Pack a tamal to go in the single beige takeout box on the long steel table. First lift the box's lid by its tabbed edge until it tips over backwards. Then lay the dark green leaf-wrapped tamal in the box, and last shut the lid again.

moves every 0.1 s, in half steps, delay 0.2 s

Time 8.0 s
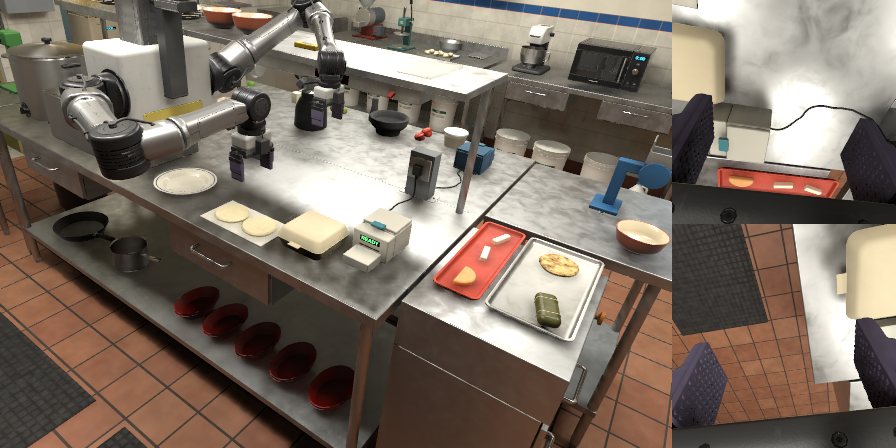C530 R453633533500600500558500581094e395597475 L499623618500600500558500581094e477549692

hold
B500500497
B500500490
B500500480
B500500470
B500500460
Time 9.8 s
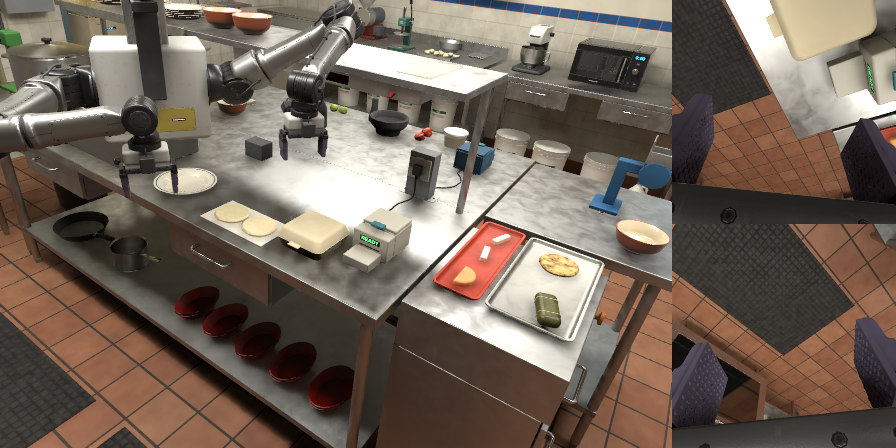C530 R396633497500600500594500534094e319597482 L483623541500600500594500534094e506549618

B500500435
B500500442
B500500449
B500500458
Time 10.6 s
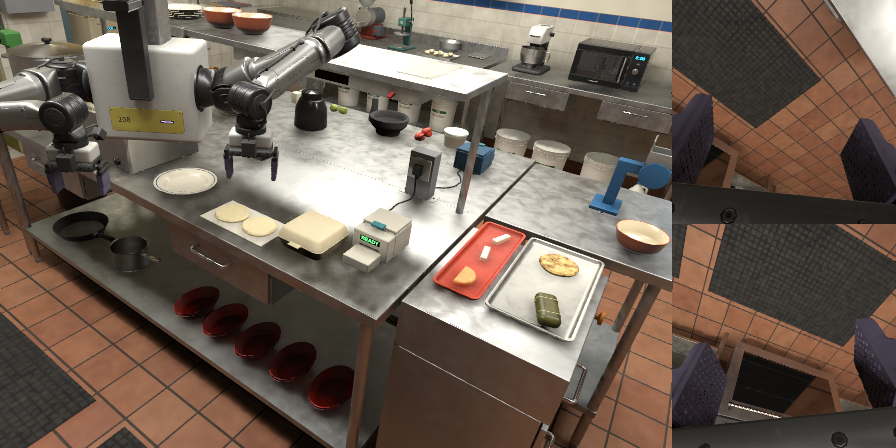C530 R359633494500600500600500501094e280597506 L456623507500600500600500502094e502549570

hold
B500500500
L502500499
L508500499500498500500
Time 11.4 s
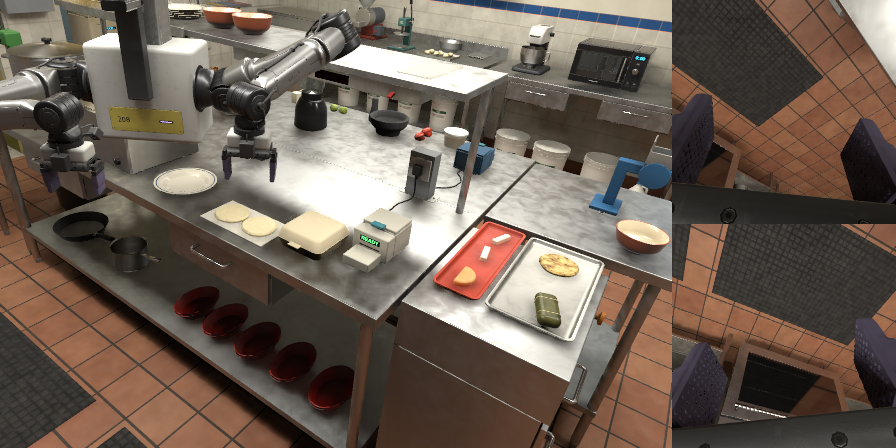C530 R357633494500600500600500500094e277597508 L457623506500600499600500502094e502550568

L552502497494488502500
L559504499495486504500e535548539
L563510499493484504500e538560542
L565518503494484506500e536568543
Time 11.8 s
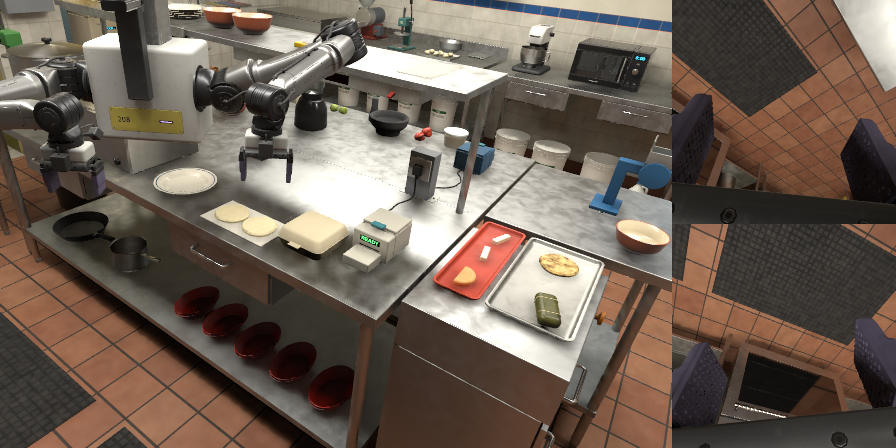C530 R357633494500600500600500500094e277597508 L467623505498600495599502510094e508555575

L562524502496484508500e532574538
L560534503496486508500e529584535
L553544501498486507500e524590528
L542554500499488509500e520598521
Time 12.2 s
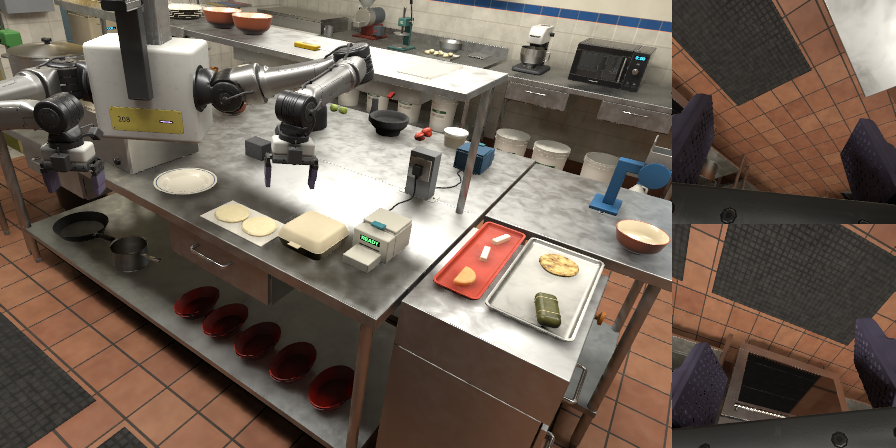C530 R357633494500600500600500500094e277597508 L481627506493599490597509522094e515570584

L530560496499490511500e514610510
L517568488502492512500
L500574481504496511500e497612484
L483576476504500511500
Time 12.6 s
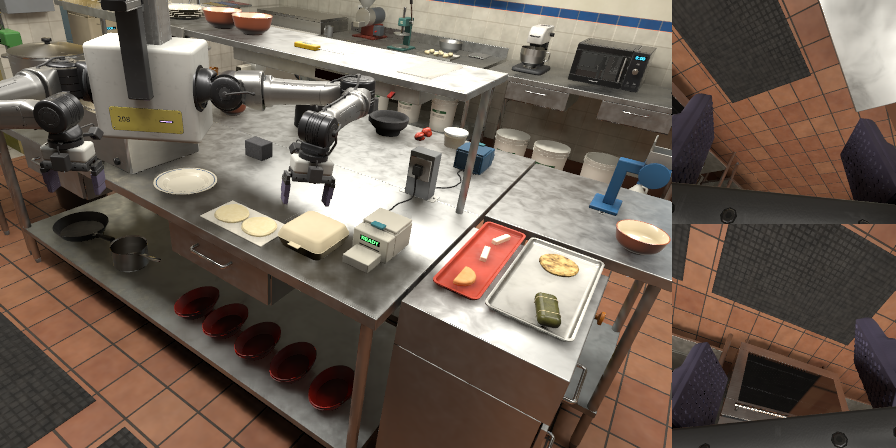C530 R357633494500600500600500500094e277597508 L489639505486598489594516529094e520592588

L468572469504504511500
L450570460504508511500
L433564453504510507500
L421554449504514505500
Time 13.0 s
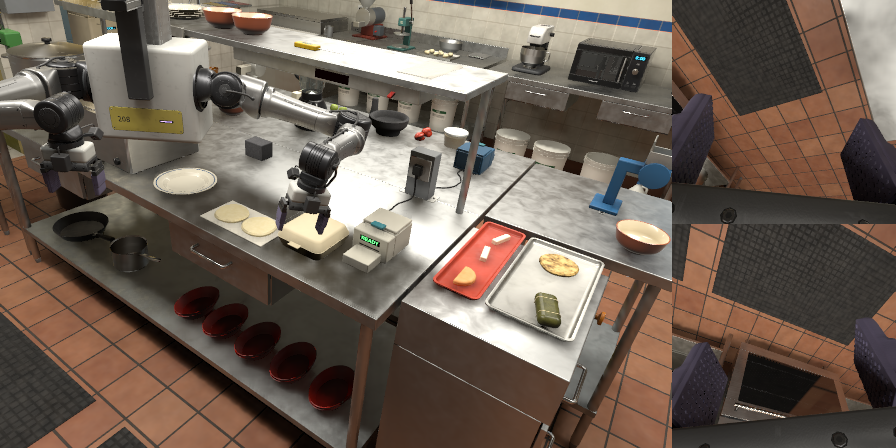C530 R357633494500600500600500500094e277597508 L483657498476597493593525528094e515623579

L412544446504516505500
L405534446503518501500
L399522446502520499500
L397512447501522497500e437530416
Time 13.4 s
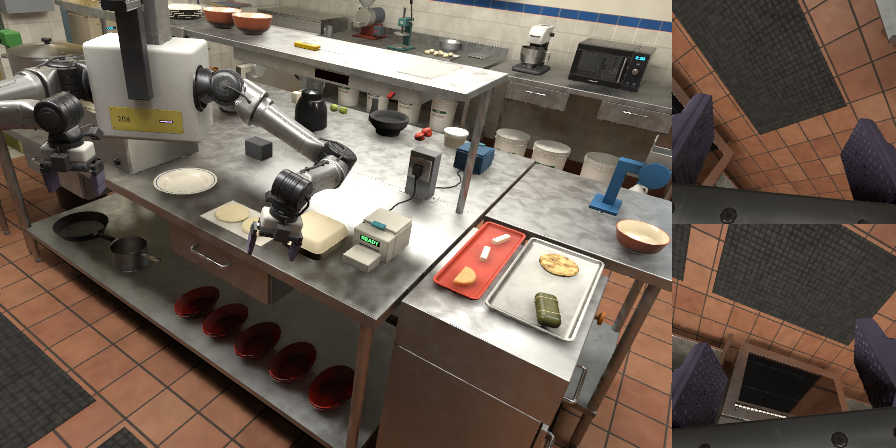C530 R357633494500600500600500500094e277597508 L464667486473596499595527518094e503639562

L398504450499522496500
L402496455498520494500
L407490462497520492500
L412484467496518493500
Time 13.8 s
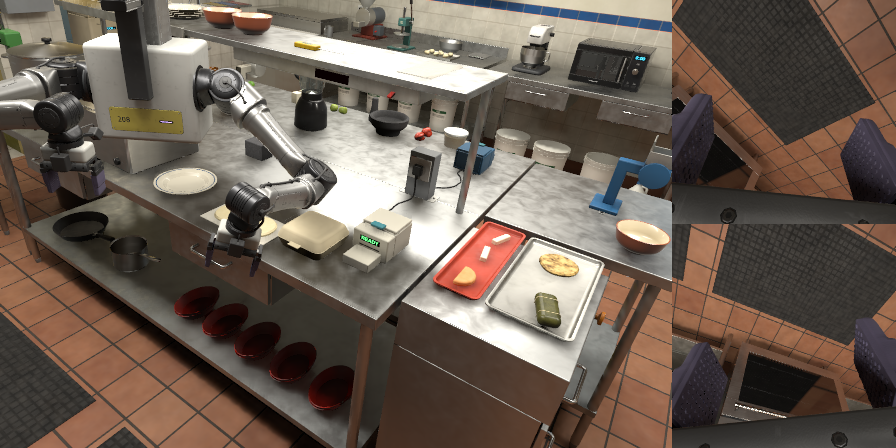C530 R357633494500600500600500500094e277597508 L445669476475597503597525504094e493644548

L423482472496516493500
L433482477497514491500
L443484482497512492500
L453486487496510495500
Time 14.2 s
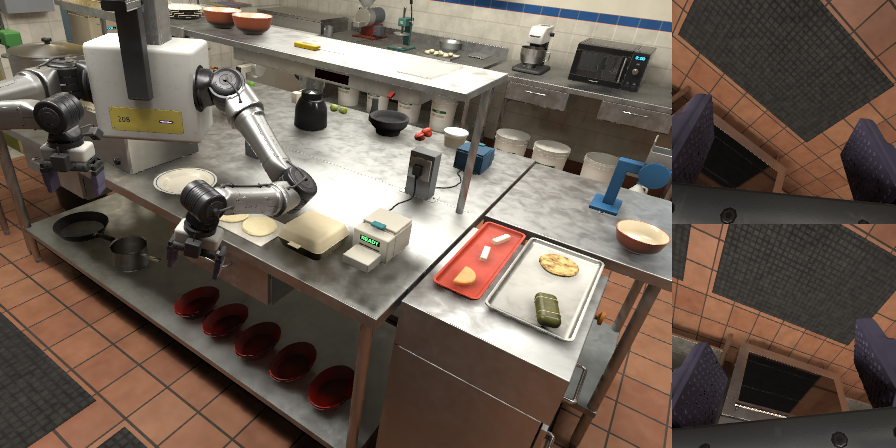C530 R357633494500600500600500500094e277597508 L427666469481598504598519491094e479644534

L467490490496508495500
L479492495
L489496498499502498500
L498500501500502500500
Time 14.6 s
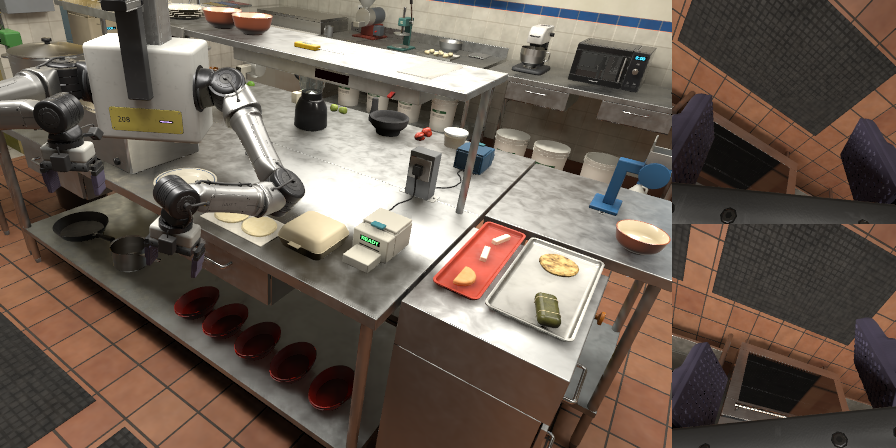C530 R357633494500600500600500500094e277597508 L418663466486599502598514484094e472643527

hold
hold
hold
B500500501
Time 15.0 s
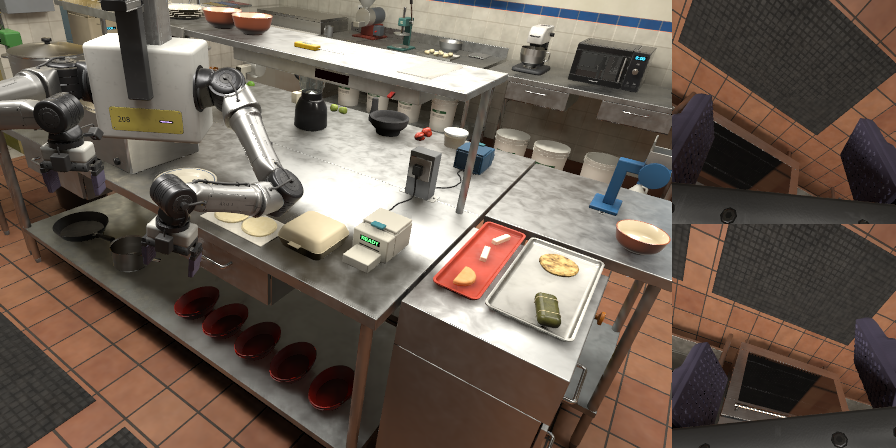C530 R357633494500600500600500500094e277597508 L417662466486599502598514483094e471643527

L500500500 B500500507
B500500516
B500500525
B500499533
B499499540
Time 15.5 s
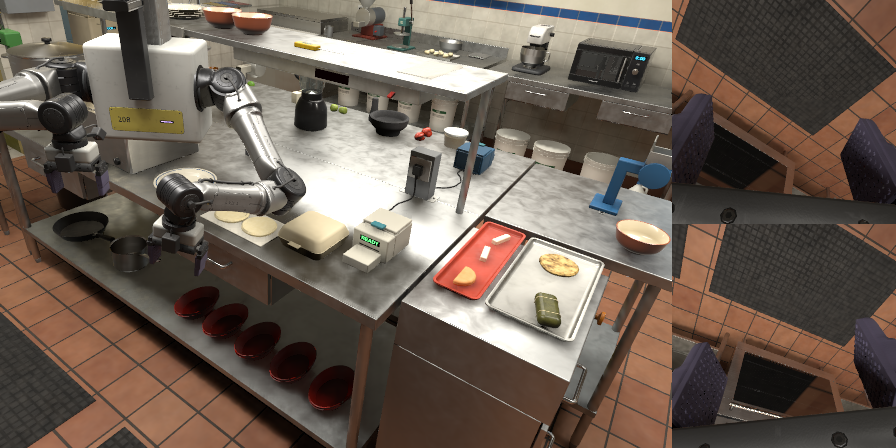C530 R362633494500600500600500504094e282597504 L423662469486599502598514487094e474643531

B499499548
B500499555
B499500561
B499500567
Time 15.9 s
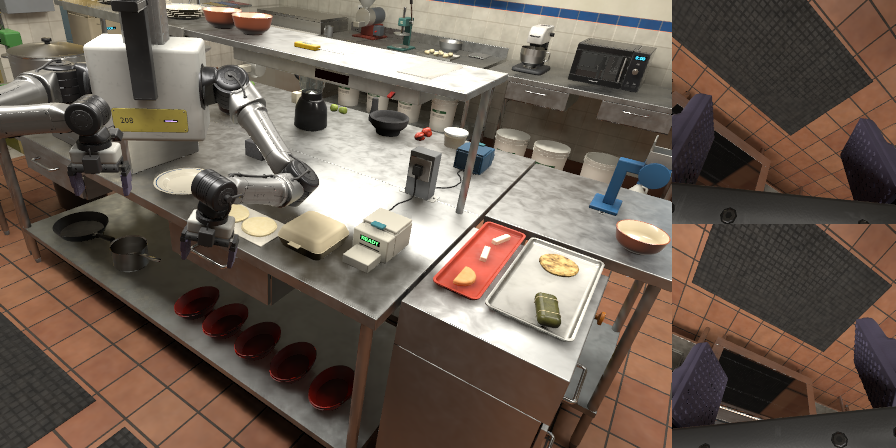C530 R375633495500600500599500516094e292597496 L438663476486599500599514499094e480643542

B499499572
B499499575
B499499578
L500500500 B498499581
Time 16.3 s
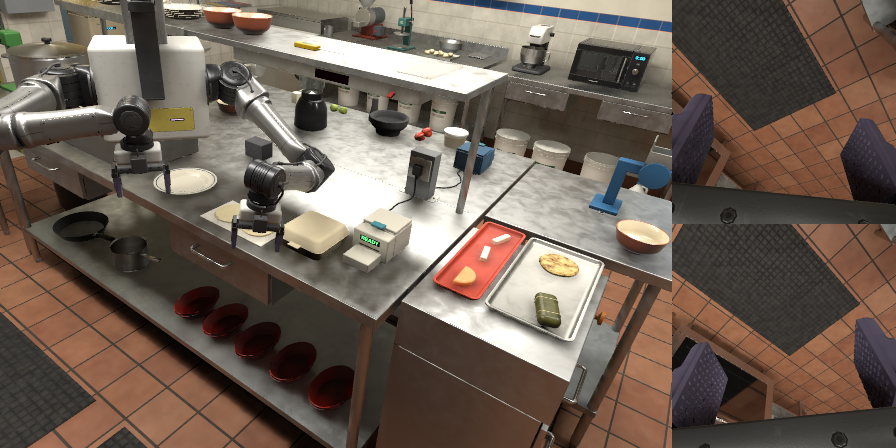C530 R398633499500600500593500536094e315597484 L463662494486599497597514519094e491643566

B498499582
B498499582
B499499581
B499499580
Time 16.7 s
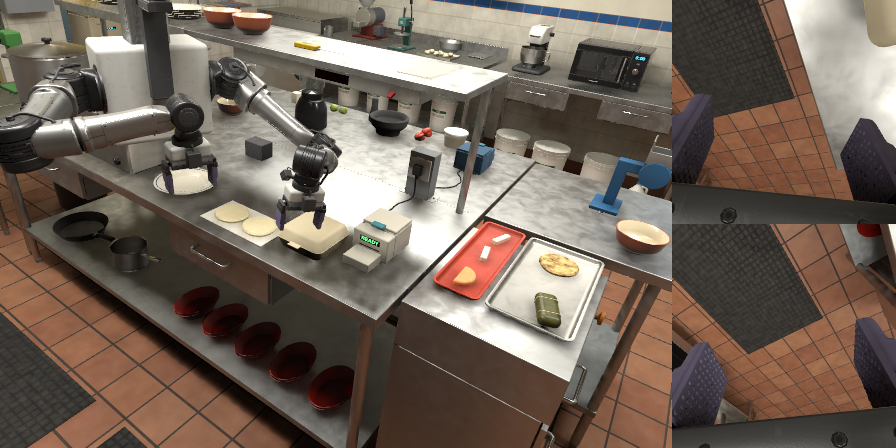C530 R422633510500600500582500558094e345597475 L487662521487599494590514542094e496643598

B498500578
B498500574
B499500570
B499500564
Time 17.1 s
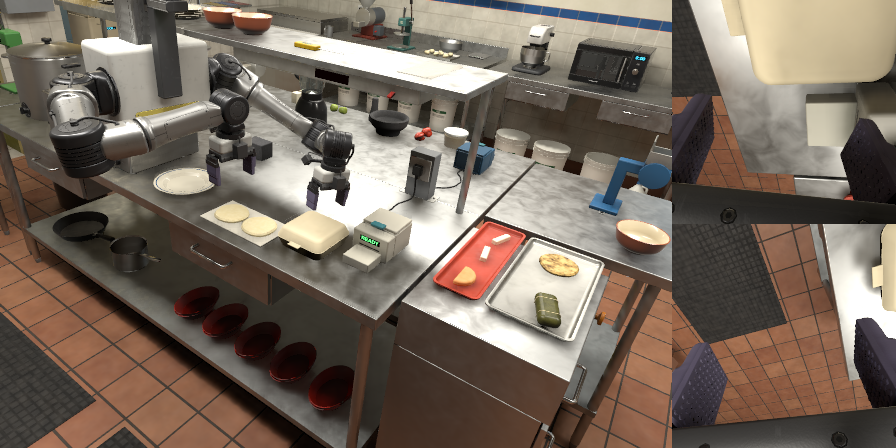C530 R446633529500600500563500577094e385597475 L505662557489599491575514565094e492643637

B499500559
B499500552
B499500545
B499500538
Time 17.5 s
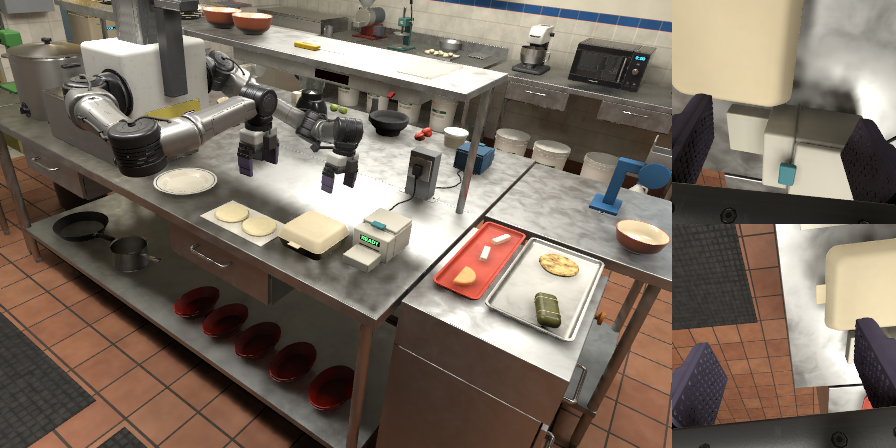C530 R457633543500600500550500587094e403597480 L511662581491599489564514576094e487643655

B500500530
B500500521
B500500512
hold
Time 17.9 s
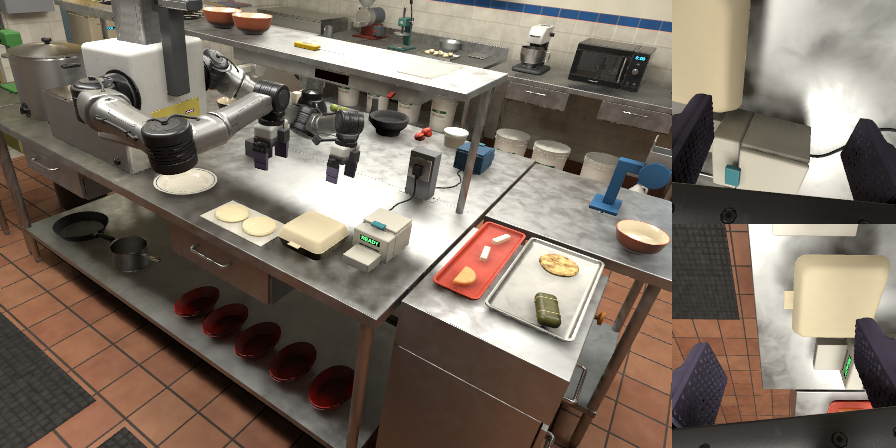C530 R463633554500600500540500592094e419597486 L513662597492599488555514583094e479643671

hold
hold
hold
R508522491510504492500 L499518485500502500460e502496495
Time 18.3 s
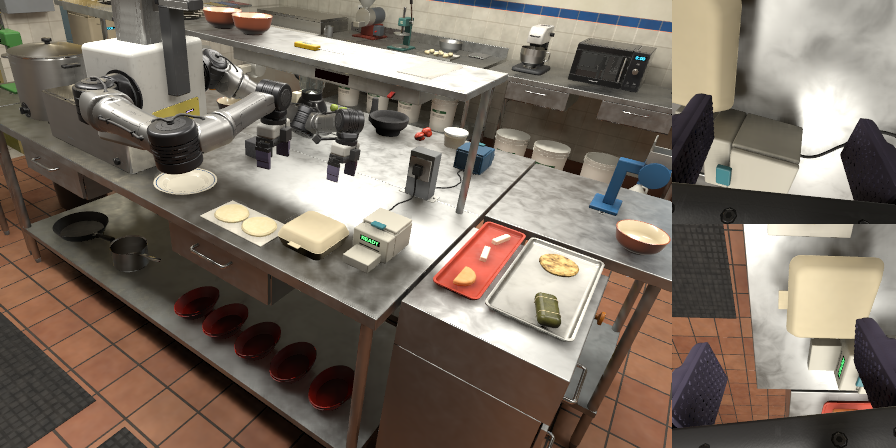C530 R464633554500600500539500592094e420597486 L513662598492599488554514583094e479643671

R515548482524508483500 L498540471500506500460e504494488
R520574472536512477500 L503562467500506500460e500506481
R527590467546516474500 L512574475
R530600464552518472500 L511568483
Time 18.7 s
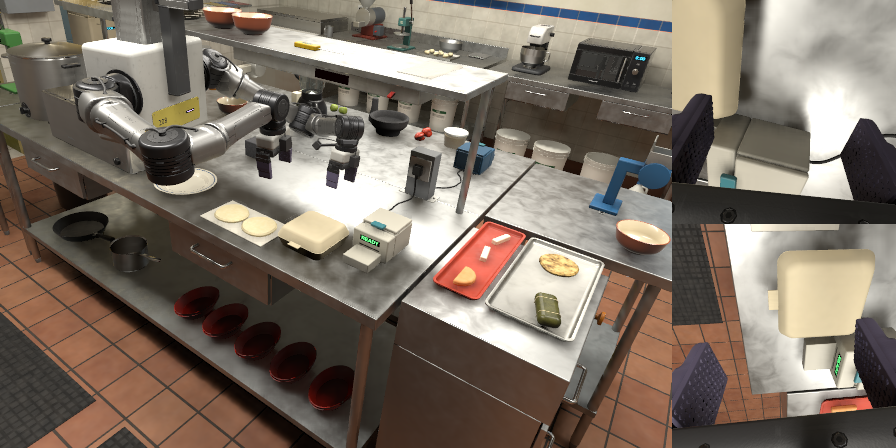C530 R466639552508599512542486589094e416602482 L513668594492599489556514581094e479642670

R530598464552516472500 L509548490499500498460
R526600472548514473500 L507526496499500498460
R522596484539510478500 L504508501500500500460
R513578495526504485500 L501500502500500500460
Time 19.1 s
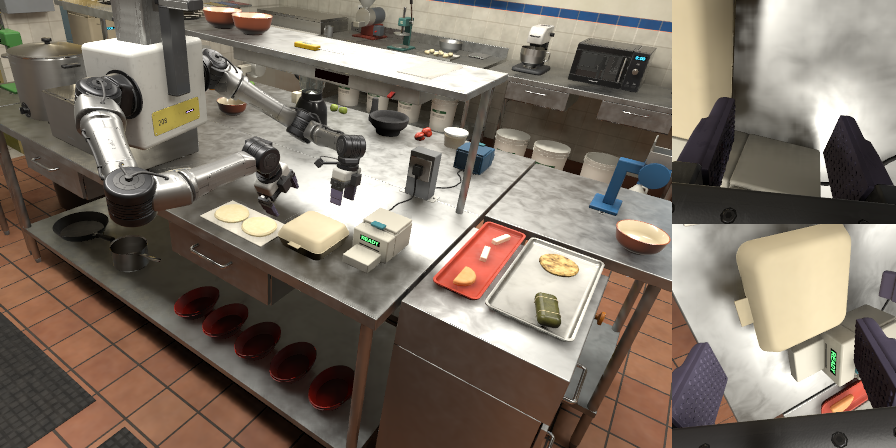C530 R473663544532582547545443569094e394628472 L516681591492599489557514581057e478646666

R508554504515502488500 L501498502500500500460
R503528503 L500500500500500500461
hold
hold
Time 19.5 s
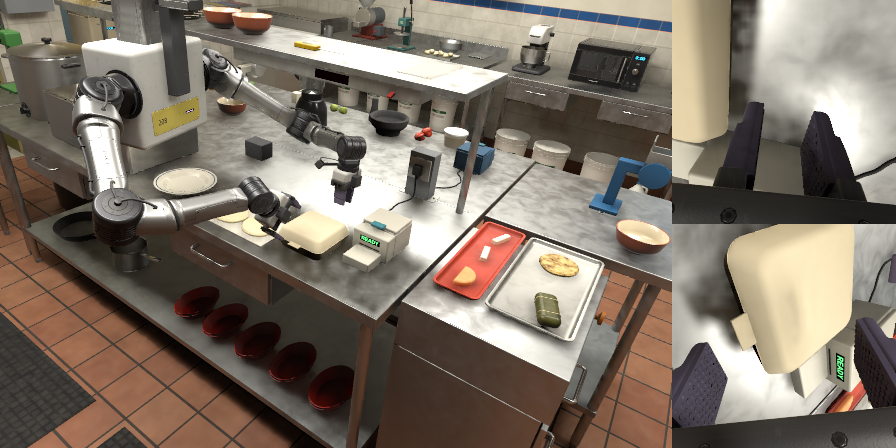C530 R475675544540572557542431559094e388636473 L516681591492599489557514581026e477646666

hold
hold
R508524497502500499500 L487522487
R513546495505500496500 L477544476
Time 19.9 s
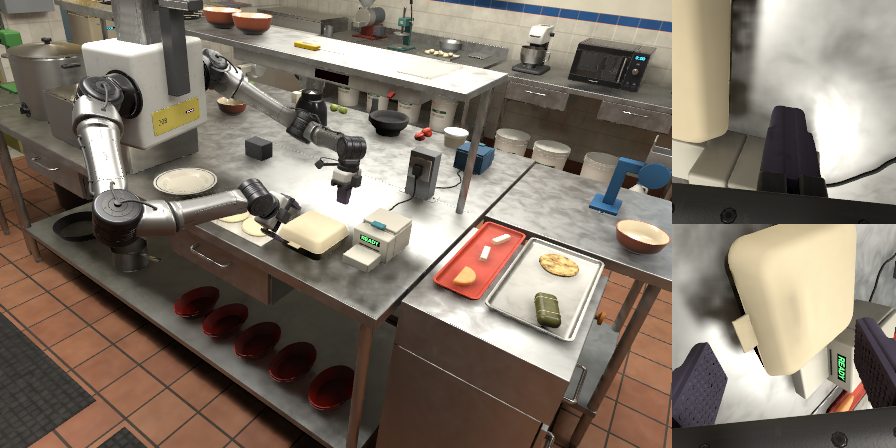C530 R475676544540572557541431559094e388637473 L516681591492599489557514581000e477646666

R518554498507500496500 L474558473
R525546500507500496500 L479558476
R528534507510500492500 L484550478
R524522513513502489500 L487538479
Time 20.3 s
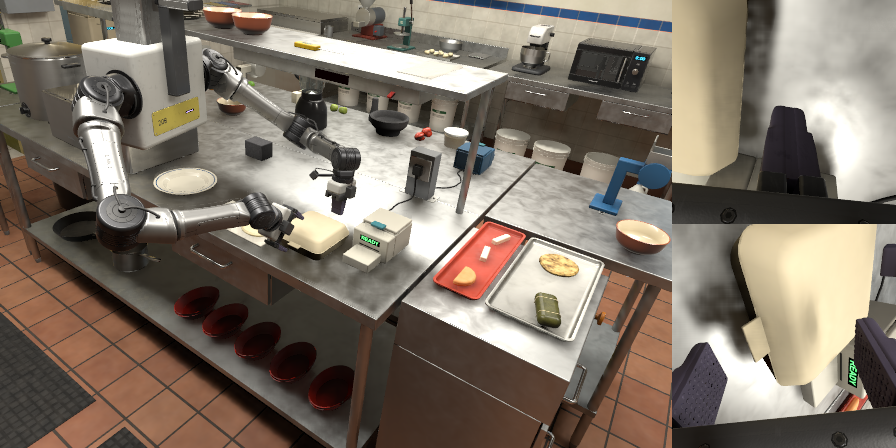C530 R478685543541569559540428556094e388641476 L511691586492599489557514581000e475650663

R519512517515502488500 L487526481
R515502520517500488500 L489514487
R516496522515500488500 L492504490
R515498518512500492500 L495500491
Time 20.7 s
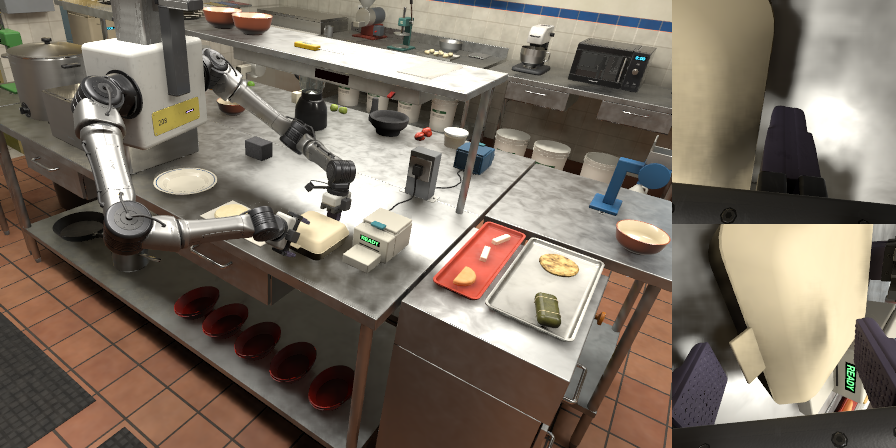C530 R483689546547559566534419548094e389648480 L508698582492599489557514581000e473654659

R512498515507500496500 L496500495
R506500513502500499500
R506502511491500505500
R506504511481500513500 L499500498
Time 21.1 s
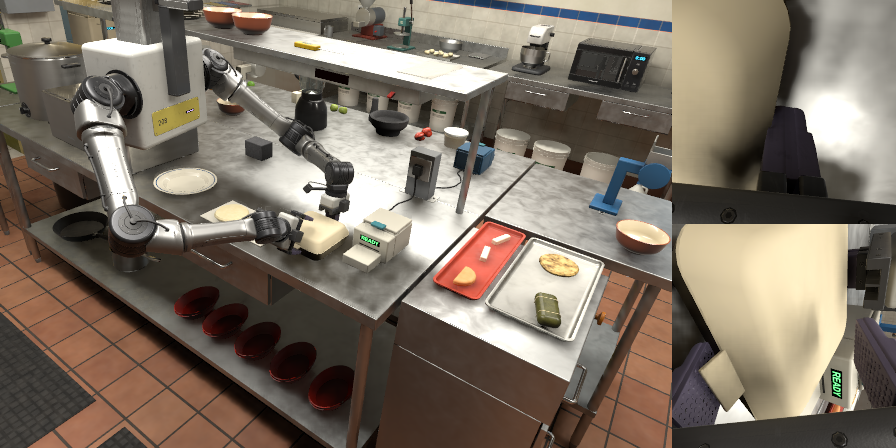C530 R486688550549552570530415542094e390652484 L507699581492599489557514581000e472654658

R508506510475500519500e546460499
R508508510473500520500e550460504
R508508510473500520500
R506508511474500517500
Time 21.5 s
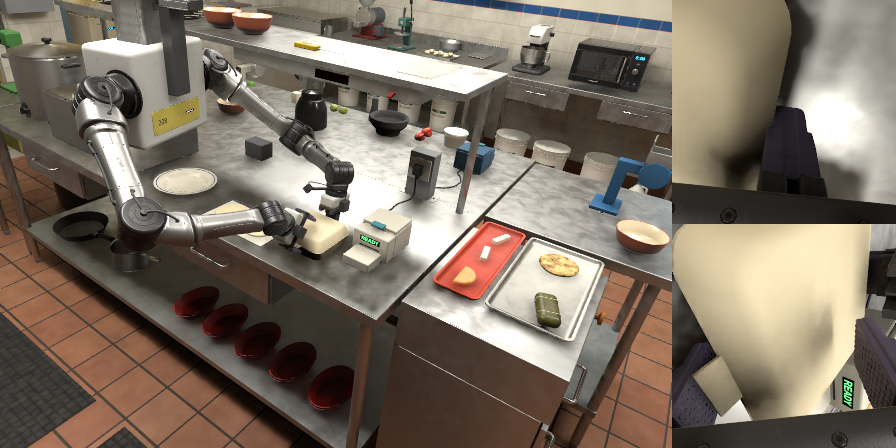C530 R487690552543567561539425554094e396647484 L507699581492599489557514581000e472654658

R504506507483500512500
R503502503493500504500
R497500499 L500500500
R494494496500500500500 L501502504
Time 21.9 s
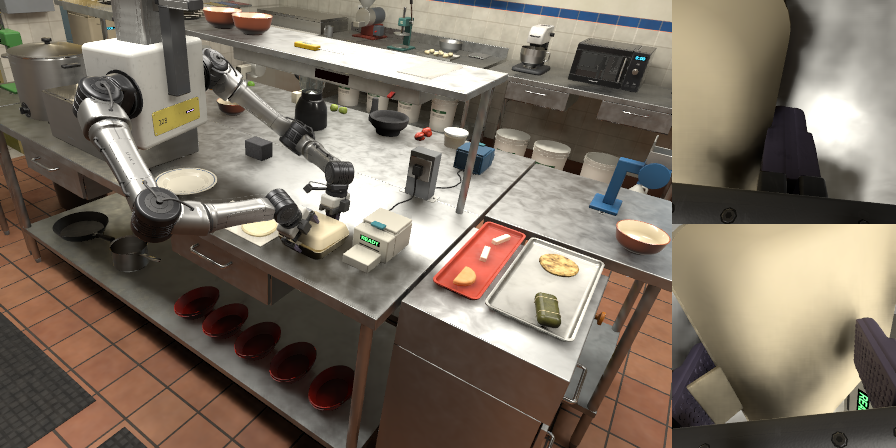C530 R488691553535580549546440565094e404641486 L507699581492599489557514581000e472654658

R495486491502500499500
R494478489503500497500 L503500503
R494470489510500492500 L503498503
R495464491519500487500 L503496508
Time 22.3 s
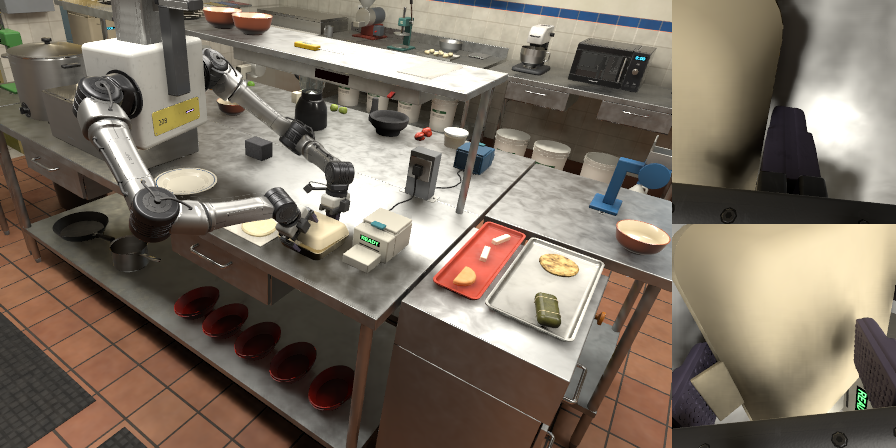C530 R487689552535579550546439564094e404640485 L508699581492599489557514581000e472654658

R494458494526500483500 L500490523501500496500
R495454498529500479500 L493482542499500490500
R500454500524500483500 L478470565497498486500
R504452505519500487500 L459462578498498482500
